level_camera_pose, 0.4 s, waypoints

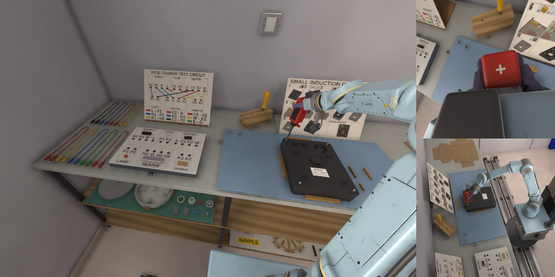R 364 340 583, -29 58 76, 93 0 36, 41. Base. Camera 598, 0 67 74, 100 0 0
R591585396471558576593500536041 B500500500

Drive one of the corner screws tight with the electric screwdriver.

R591585396471559575593500536032
